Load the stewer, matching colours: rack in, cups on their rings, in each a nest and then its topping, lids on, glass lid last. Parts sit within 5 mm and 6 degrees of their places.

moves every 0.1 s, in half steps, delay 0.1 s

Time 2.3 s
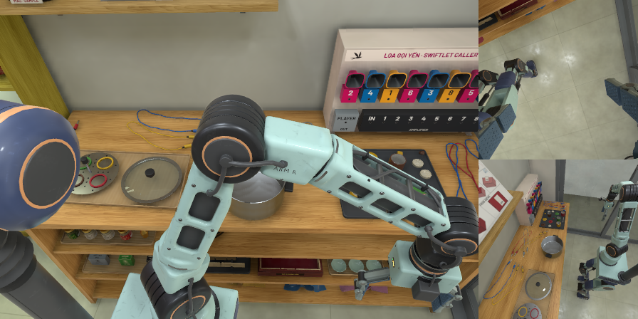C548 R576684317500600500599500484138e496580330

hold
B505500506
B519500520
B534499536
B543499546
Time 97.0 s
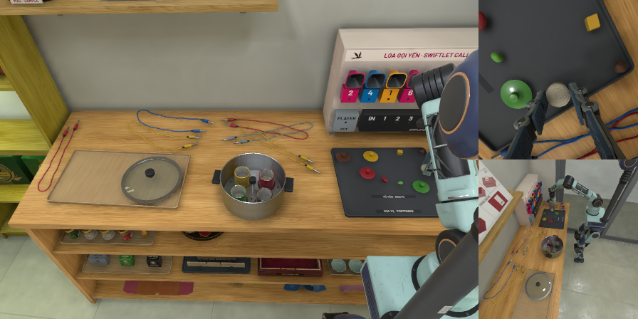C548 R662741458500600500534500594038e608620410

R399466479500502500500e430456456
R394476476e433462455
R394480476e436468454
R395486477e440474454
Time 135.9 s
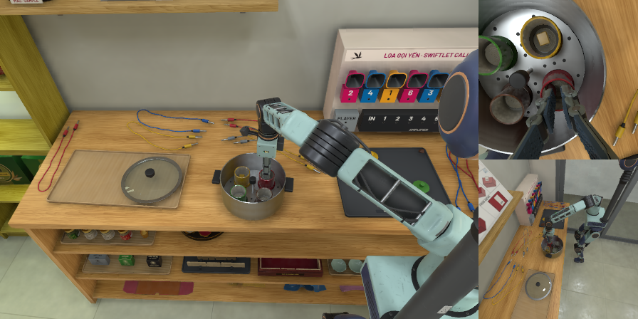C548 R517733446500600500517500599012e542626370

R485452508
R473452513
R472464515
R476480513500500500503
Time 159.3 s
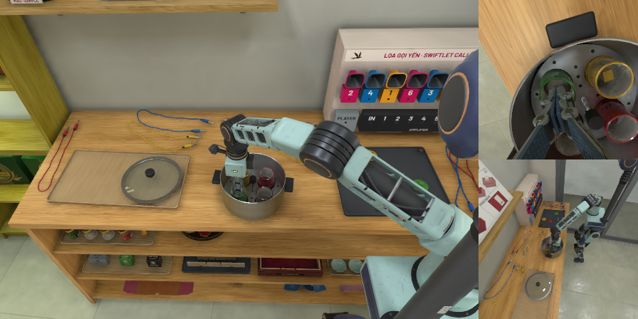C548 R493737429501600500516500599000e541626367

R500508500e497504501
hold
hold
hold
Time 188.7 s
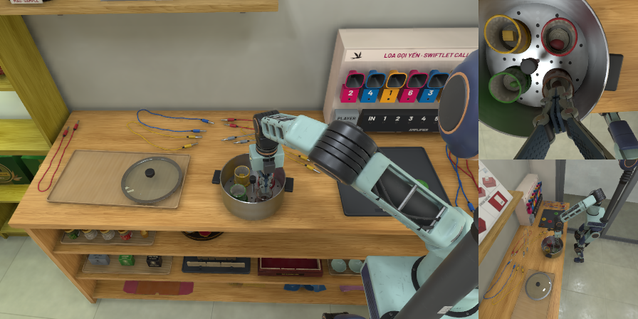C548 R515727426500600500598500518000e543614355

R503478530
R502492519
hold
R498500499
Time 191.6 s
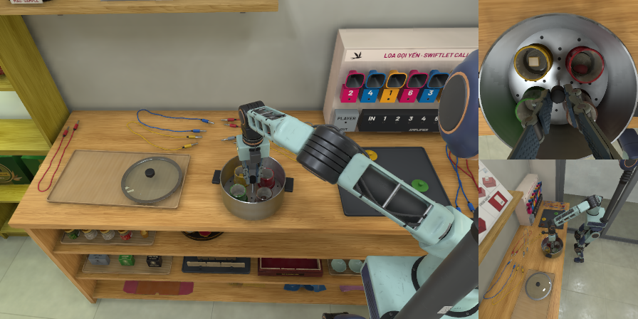C548 R505731437500600500598500517023e540625364

R501498498
R500498496500502500500
R500498496500502500504
hold
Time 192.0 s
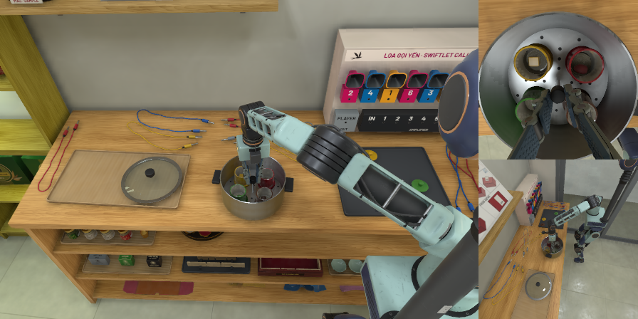C548 R505731437500600500599500517022e540625364

hold
R499500502
hold
hold
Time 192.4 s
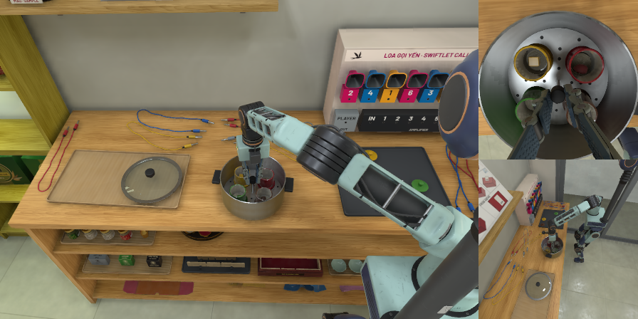C548 R505731437500600500599500517022e540625364

hold
R503500499500500500513
hold
R500500500
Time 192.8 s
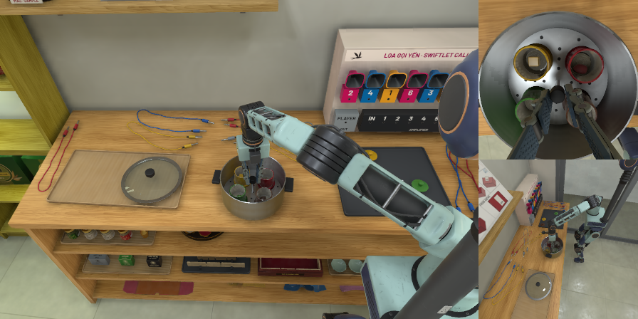C548 R505731437500600500599500516028e540625364

hold
R500490500
R501470498
R506442501
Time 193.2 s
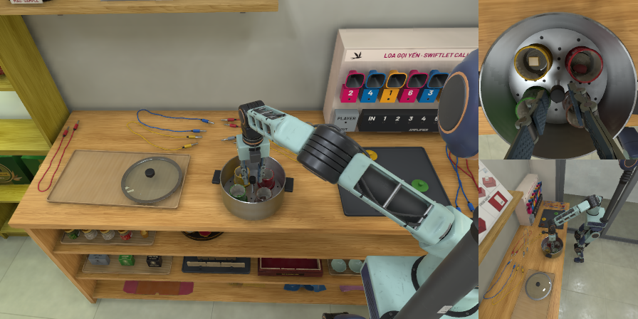C548 R505729437500600500599500517036e540625364

R518418504
R541410507e527450487
R565420512
R588442517
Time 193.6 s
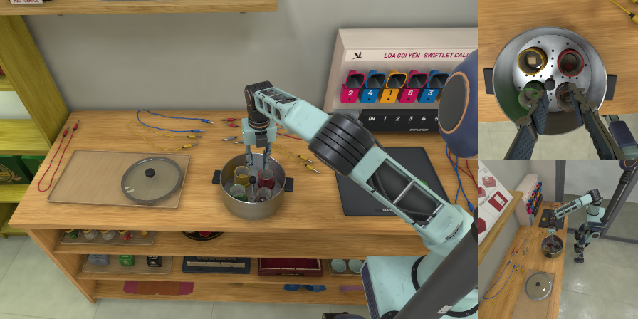C548 R511712438500600500599500517036e544616362

R603464522
R610484521e534466508
R610500521
R610510521
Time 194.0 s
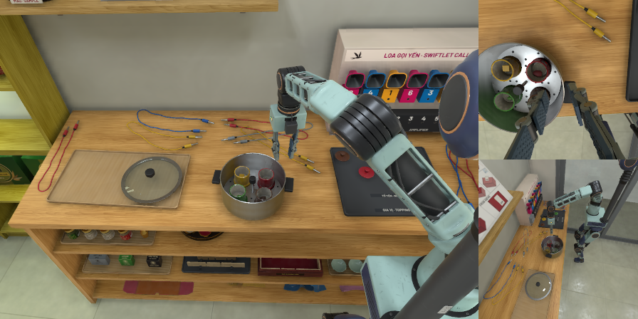C548 R533705442499600500599501517036e553606362

R607518522
R607526522
R606532521e522498531
R606536520e521504535
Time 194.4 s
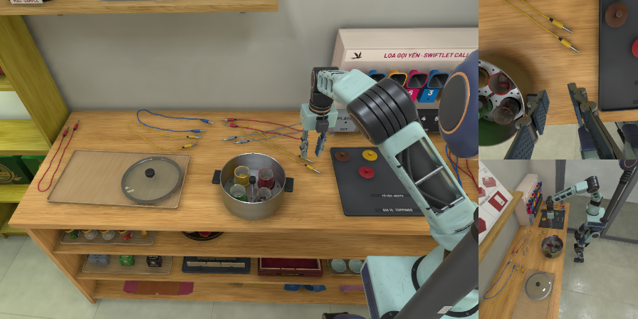C548 R556710447499600500599501517036e560602367

R604538521e522508540
R604542521
R604542521501500498500
R601542521
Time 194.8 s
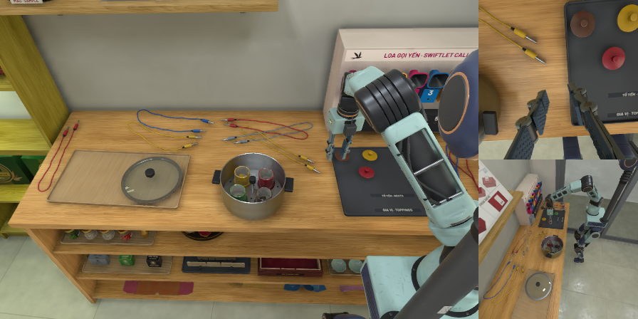C548 R579719452500600500599501517036e566603376

R602542520
R600542519e534524553
R596538519
R581532516
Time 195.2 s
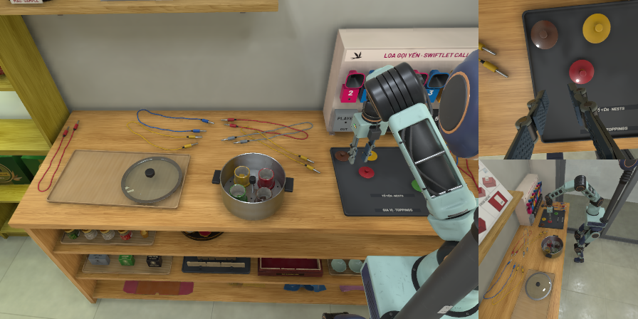C548 R600728457500600500599500517036e574606388

R559524512501500498500
R532514507
R513504504
hold
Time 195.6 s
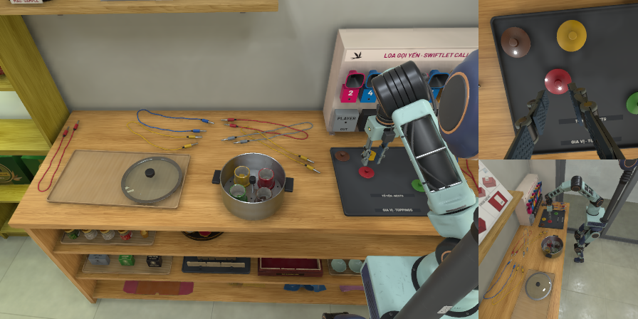C548 R611732459500600500599500517036e580610395

hold
hold
R504500513500500500497
R512500530500500500497
R520502550
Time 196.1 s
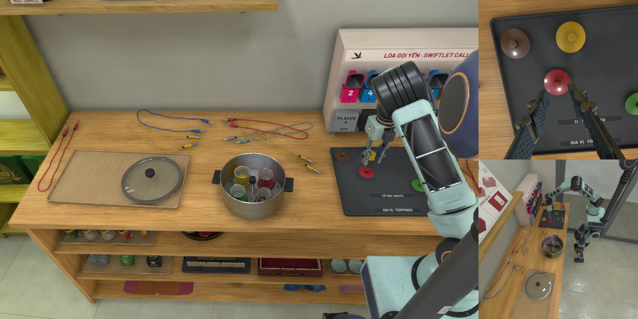C548 R612732460500600500599500517034e580611395

R523502565e516542539
R526502569
R523500565
R520500550
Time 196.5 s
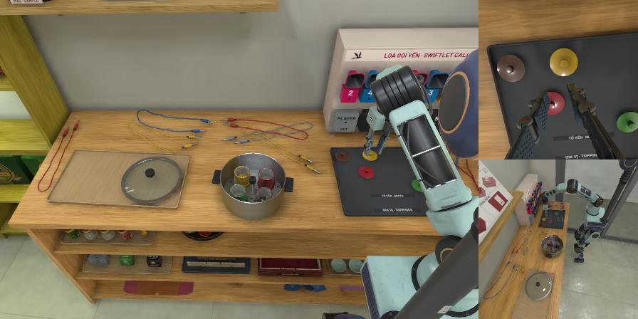C548 R616732473500600499599500517033e584619403

R513500536
hold
R502500505
hold
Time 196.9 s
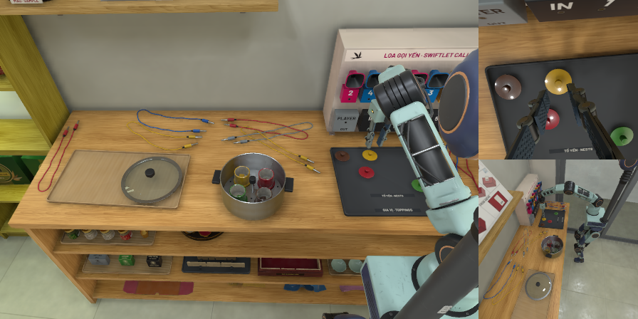C548 R619732481500600499599500517033e588624408

hold
R499520502500498500500
R499542502
R502554501
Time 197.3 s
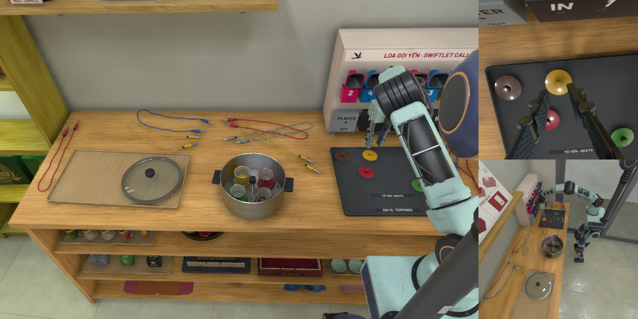C548 R619734481500600500598500517033e588625408

R502548501
R502534501
R500524500e495518506
R500512500
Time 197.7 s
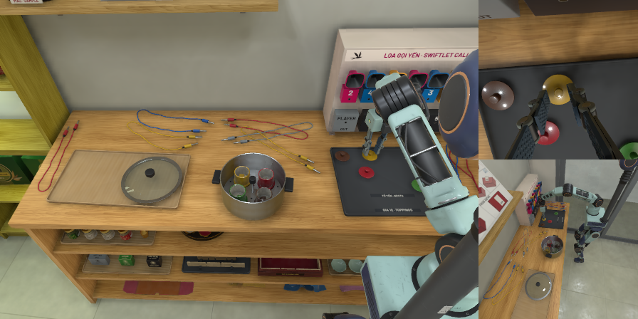C548 R619744481500600500598500518033e589630411

hold
hold
hold
R500500500500500500480
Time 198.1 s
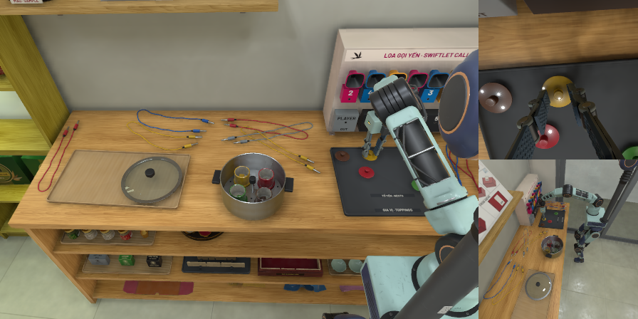C548 R619745481500600500598500518033e588631411

hold
hold
hold
R498496499
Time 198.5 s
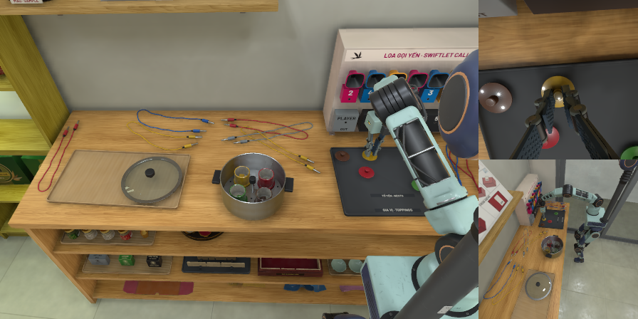C548 R619745481500600500598500518015e588631411

R492482498
R482466496500500500497
R456458489
R428454482
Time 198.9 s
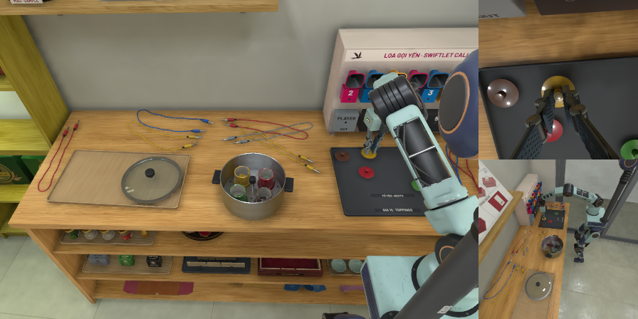C548 R617740480500600500598500518015e587629410

R409458477
R402464476e444472456
R400468477e445480457
R398470476e450482457
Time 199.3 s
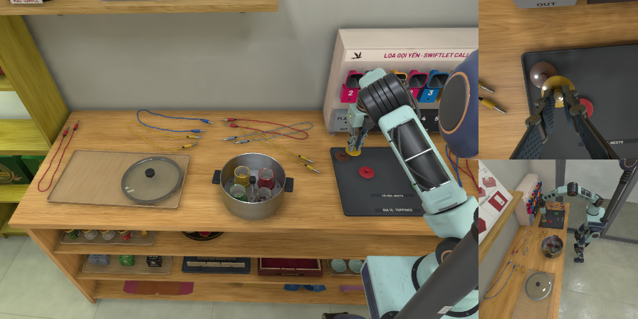C548 R597732475500600500598500518015e577621401

R401472475e453484459
R401474475e458486459
R399474474e462488461
R396472475e462492461
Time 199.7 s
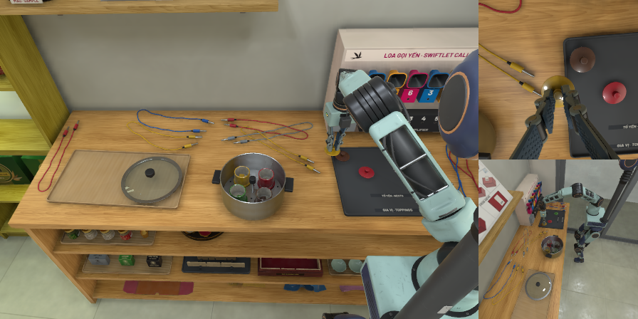C548 R575726470501600500598499518015e567617392

R398472476e465494462
R401474475e467498463
R398474476e468500466
R398476476e470504470
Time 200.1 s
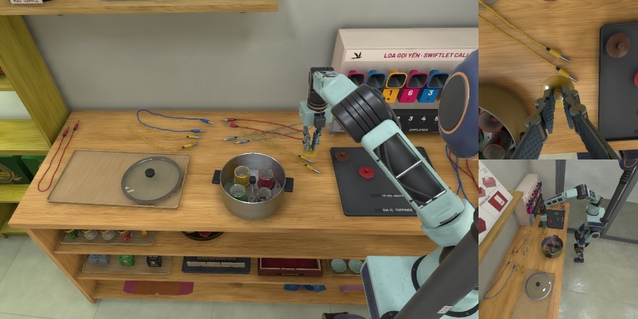C548 R553720464501600500598499518015e558616384

R396480475e471508472
R396484475e471514477
R396490475e472520479
R396494475e472526484
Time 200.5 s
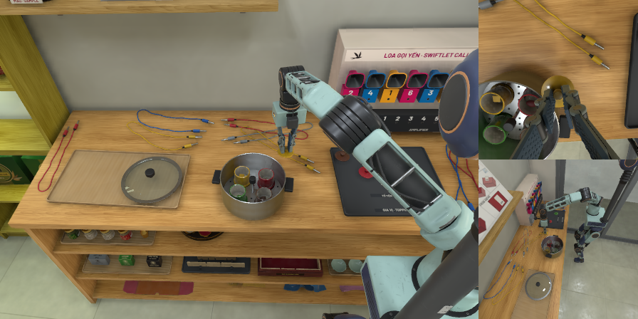C548 R531715458501600500598499518015e552618378

R394498474501500503500e473528487
R396502475e473534491
R401508475
R411510478
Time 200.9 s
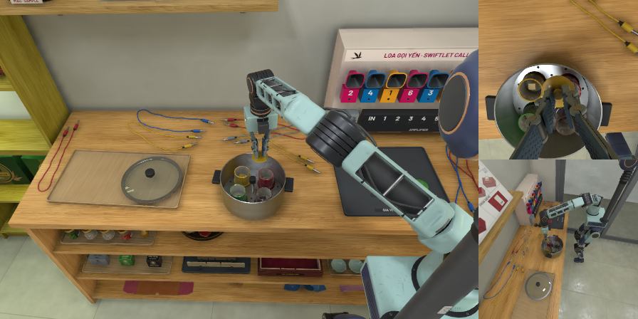C548 R509715453501600500598499518015e546625375

R430510483
R454508488
R478504496
hold
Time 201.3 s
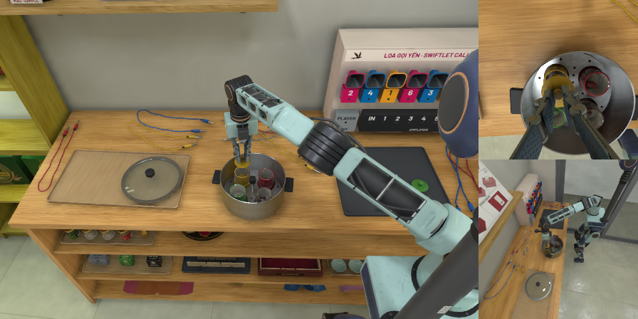C548 R496717449500600500598499517015e542632376

hold
hold
hold
R500520500
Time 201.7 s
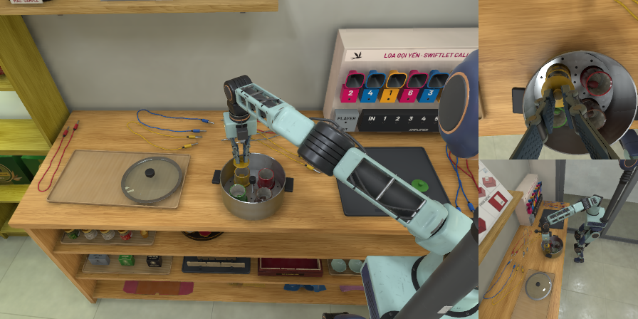C548 R495717449500600500598500517015e542633376

R501542503
R501554503
R501552503
R500540500
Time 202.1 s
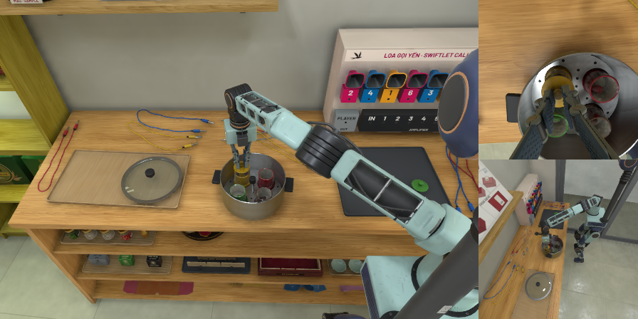C548 R495726450500600500598500517015e541636377

R500526500
R500510500
hold
R500504500
hold
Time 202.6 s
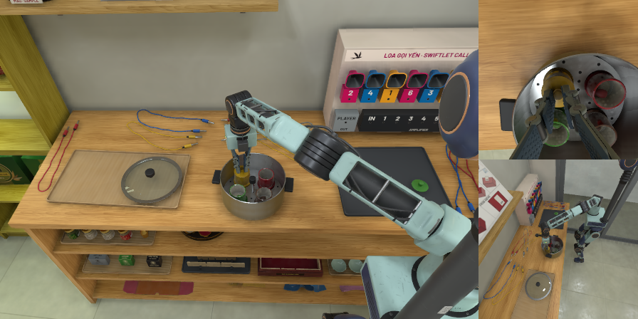C548 R495730450500600500598500517015e541638377

R500504500500500500515
hold
hold
hold
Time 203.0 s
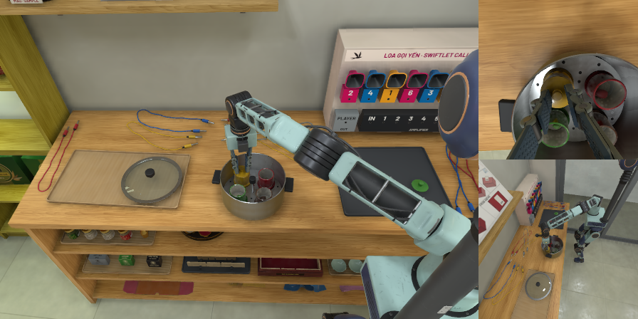C548 R495731450500600500598500517030e541638377

R500496500
R502480501
R508460502
R530438508e508464493
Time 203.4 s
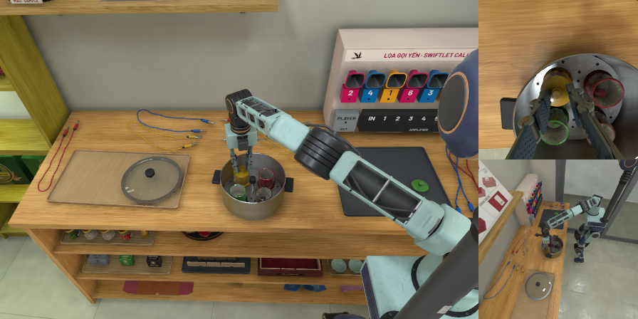C548 R496728450500600500598500517030e541637377

R552430517
R575436524
R591452528
R600466532
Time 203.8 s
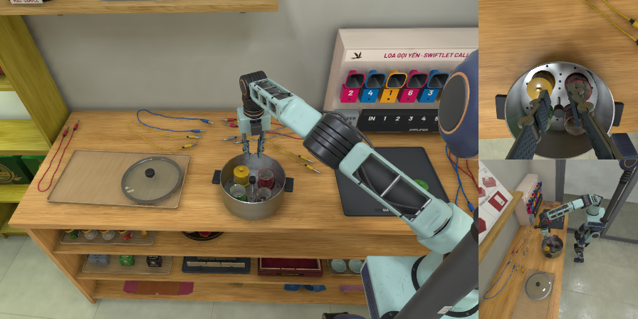C548 R508715454499600500598500518030e545627376

R602480533
R605494532e525478517
R606506533
R606516535
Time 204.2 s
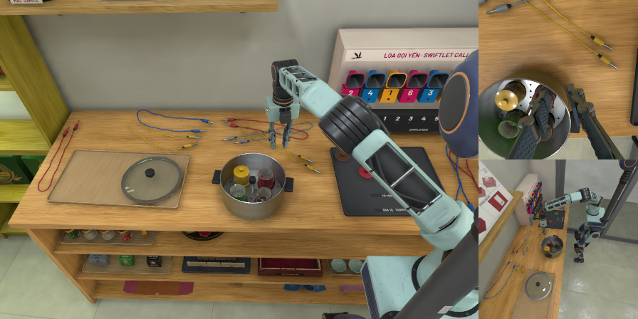C548 R531711461499600500598501518030e552619378

R603522531
R601530530499500497500
R600534532
R598536531e527512536
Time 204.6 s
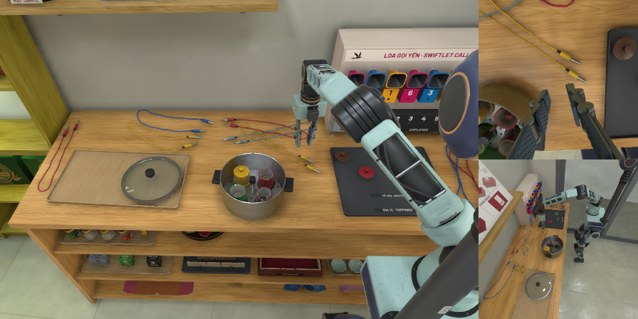C548 R553717468500600500598500518030e559617384

R599538529e528516538
R598538531e533518541
R598538531e538518541
R595538529
